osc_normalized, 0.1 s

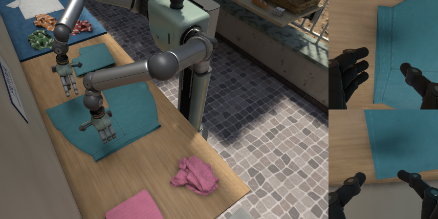R 659 -198 1002, 20 0 -98, 0 100 0, 51, tips 0 -38 145, 23 102 129, 0 31 147, -23 102 129. L 612 219 994, -1 0 -100, 0 -100 0, 51, tips 0 37 145, 23 -32 147, 0 -32 147, -23 -32 147. Base. Camera 712 879 1898, -35 -53 -77, -83 56 -1

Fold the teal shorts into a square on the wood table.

[0.092, 0.000, -0.048, 0.003, -0.021, -0.003, 0.25, 0.000, 0.000, 0.000, 0.000, 0.012, -0.006, 0.000, 0.040, 0.006, 0.000, 0.012, -0.006, 0.054, -0.008, -0.048, 0.000, 0.000, 0.000, 0.28, 0.000, 0.036, 0.007, 0.000, -0.036, 0.006, 0.000, -0.036, 0.006, 0.000, -0.036, 0.006, 0.000, 0.000, 0.000]
